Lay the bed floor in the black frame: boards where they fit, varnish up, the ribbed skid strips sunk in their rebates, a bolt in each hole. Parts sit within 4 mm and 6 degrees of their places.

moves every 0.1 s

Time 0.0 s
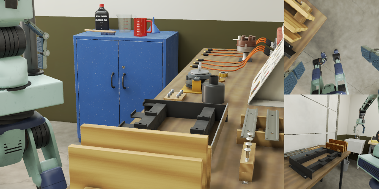C514 R429545499500600501423500436138e407455582

hold
B498499504
B491495513
B483490526
B475485539
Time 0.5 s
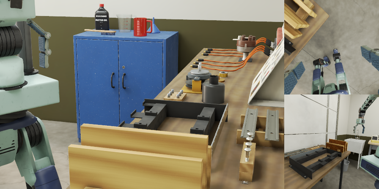C514 R430545504499600501427500432138e404455584

B468480551
B462476560
B458474566
B455471572
B454470573
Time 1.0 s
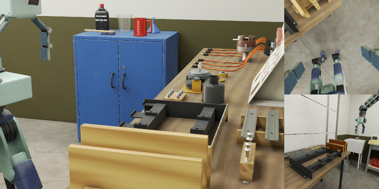C514 R429545524499600500446500416138e385455595

B454470574
B456472570
B460474565
B464477558
B469481550
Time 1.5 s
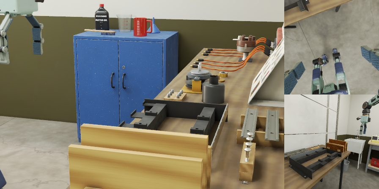C514 R422545544499600500468500405138e362455602

B476485539
B484490525
B492495512
hold
hold
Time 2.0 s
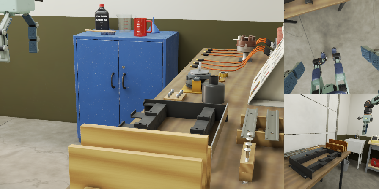C514 R420545548499600500475500403138e354455602

hold
hold
R505505498497501498460
R511511495494501495460
R519518492491501491460
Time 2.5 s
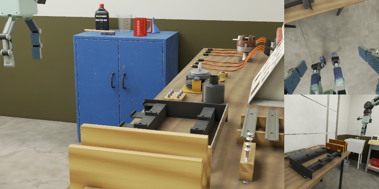C514 R424549547505600494473496404123e354455603

R525524489487502488460
R530529487484502486460
R534533485483501483460
R535536484483499482460
R534538483484497481469
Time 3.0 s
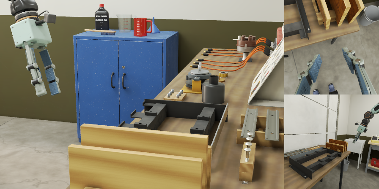C514 R441567539532589467468477408051e357455605

R532538483486494480500
R529539481487493480500
R523537481490492480500e528519461
R520535484494491480500e526524450
R516532486498490479500e523530445
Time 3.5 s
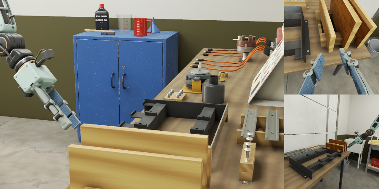C514 R455586530566564460472472408042e373465590

R512532487501491477500
R507529489504492476500
R504524490505494476500
R501520491506496478500
R499517492506498480500
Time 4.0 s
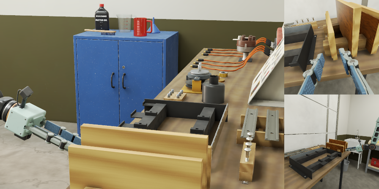C514 R458600524590533472474492404042e382488560

R498511494505499484500
R498507496503500489500
R498503498502500494500
hold
R500500500
hold
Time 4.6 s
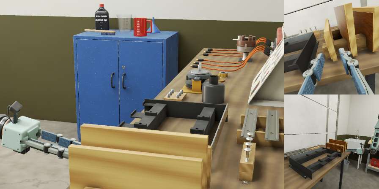C514 R457603523594521474473500404042e383500550

hold
hold
R507500498
R515500495
R525500493
R533499491
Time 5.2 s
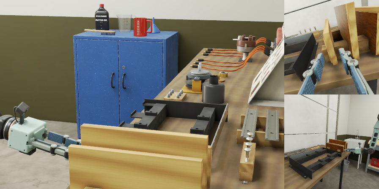C514 R464603521594521474474500404042e384501551

R541499489
R543500488
R543499488
R540499489
R533499491
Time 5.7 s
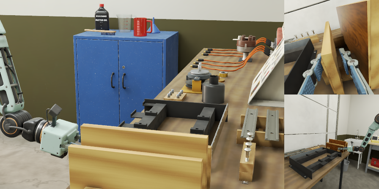C514 R487602515594521474474500404042e391507554

R526500492
R520500493
R516500495
R509500498
hold
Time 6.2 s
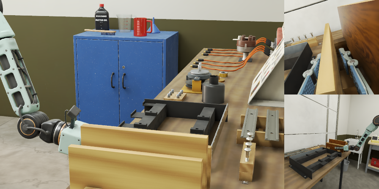C514 R497602512594522474474500404042e394511555

hold
R500500500500500500460
R500500500500500500460
R500500500500500500460
hold
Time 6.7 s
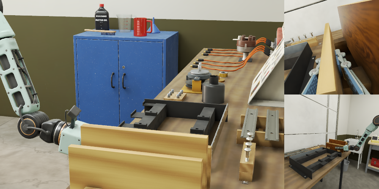C514 R497602512594522474473500404019e394511555

hold
hold
hold
hold
R497493501
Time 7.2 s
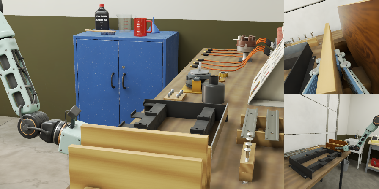C514 R497602512594522474473500404019e394511555

R493486502
R485477504
R477474507
R469470510500500499500
R466468513502500498500
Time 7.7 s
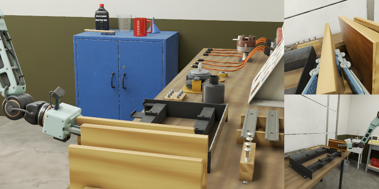C514 R485590516594523474473501404019e387497557

R474474522507500497500
R486482531513500495500
R497491535516500494500
R501495535517499494500
R502497535518499494500
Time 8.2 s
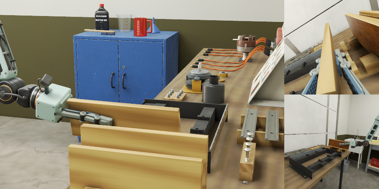C514 R479583533595522479474529408019e381487560

R502499535518500494500
R503500534517500494500
R504502535518500494500
R504503534518500494500
R504503534517500494500
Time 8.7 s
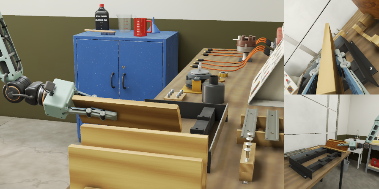C514 R481584552597518485477560424019e381488560

R504504533517500494500
R505505535518499494500
R505506534517499495500
R505506533517499495500
R506506533517500494500
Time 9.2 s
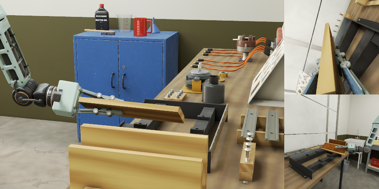C514 R483587570599514490483584448019e386495557

R506507534518500494500
R507507534518499495500
R507507533517499495500
R508507533517500495500
R508507533517500495500
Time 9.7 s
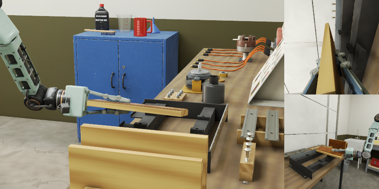C514 R487592589599508493491598480019e393509555

R507507530515499495500
R506507526513499496500
R505509519509500498500
R503511514504500501500
R501513508500499502500
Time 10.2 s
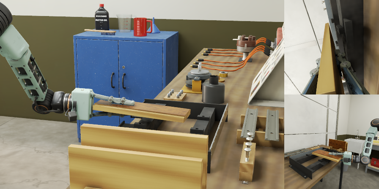C514 R490597600600507494493600497019e399521556

R500512502497500503500
R500511500495500503500
R500510500496500503515
R500506500
hold
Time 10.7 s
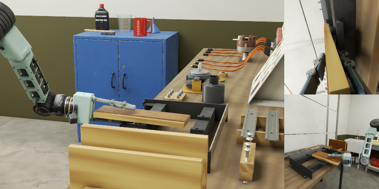C514 R490602600599511494488599492035e400522558

R499501500499500500500
hold
hold
hold
hold
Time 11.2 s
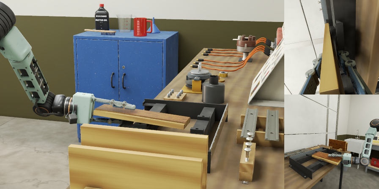C514 R490602600599511494488599491034e401522558

hold
hold
hold
hold
R494500503500502500500
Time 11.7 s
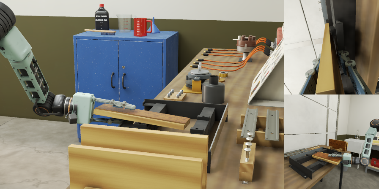C514 R490602600599511493488599491034e401522558

R487499506500504500500
R478498509499507500500
R471497511499509499500
R468497513499509499500
R468497513499509499500
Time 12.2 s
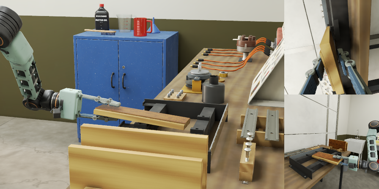C514 R475601606597511479487599491034e404526562

R476498510499508499500
R484499507499505499500
R492499503499503499500
R497500501
hold
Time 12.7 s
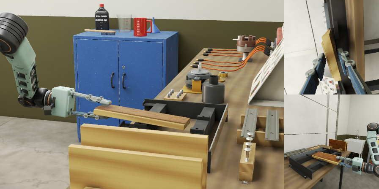C514 R469600608596510472488599491034e407531566

R500500500500500500466
hold
hold
hold
hold
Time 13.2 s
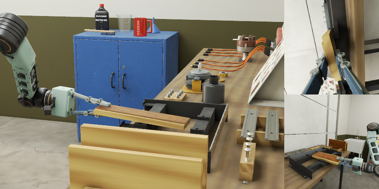C514 R469600608596510472487599491019e407531566

hold
hold
hold
R502499500500499498500
R504499500498499496500
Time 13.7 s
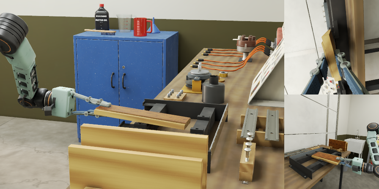C514 R470600608596508473489599491019e407531566

R508497499496500493500
R513495498496500491500
R525496494497499493500
R535498489
R536499489
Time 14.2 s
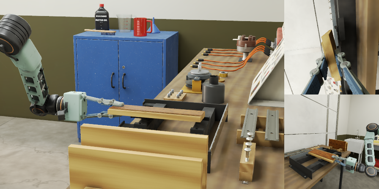C514 R483600605597499474497599486019e409532568

R532501491500501499500
R524502493
R517503495500500499500
R510503499
R505502502500499500500
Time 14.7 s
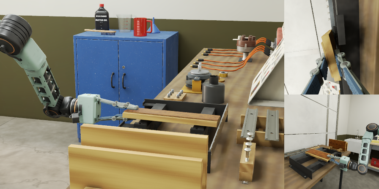C514 R493602603596501474496599487019e409532568

R504500503
R504499503500498498500
R503501503500498496500
R502503503501498496500
R502504502503498496500
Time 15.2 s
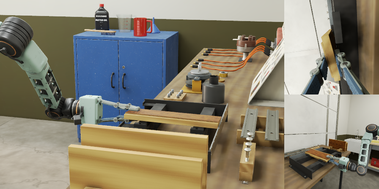C514 R494603604596500474497599489019e410534569

R502504501505498497500
R501505501507498497500
R501505501508498498500
R500503501505499499500
R499502500502500501514
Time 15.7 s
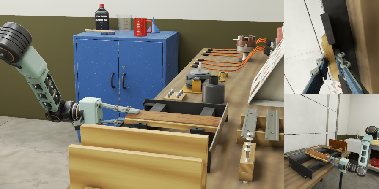C514 R494605603597500474500600500019e409538567

hold
R499501500
hold
hold
hold
hold
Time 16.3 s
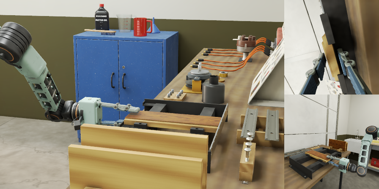C514 R494605604597501474499600500033e409538567

R491500502
R480499505500500500508
R468497505498500501500
R460496499495499502500
R467495478488499503500
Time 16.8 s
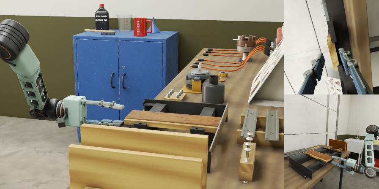C514 R479604603597502475497600494041e407536565

R478495456480500505500
R485495446477500507500
R485495444477500507500
R485495444477500507500
R485496444476500507500
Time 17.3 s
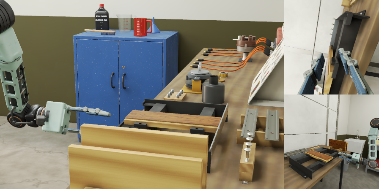C514 R470602574597502476486587453041e400519559

R486495446477500507500
R485495445477501508500
R485495445476501508500
R485495445476500507500
R486495445477500507500
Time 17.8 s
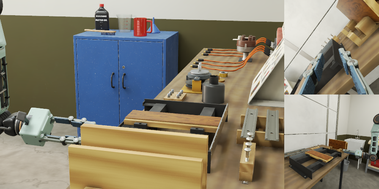C514 R462599543597504475477555419041e393509556

R485495445478500507500
R486495446477500507500
R486496446477500507500
R486496450479501507500
R487496455481501506500
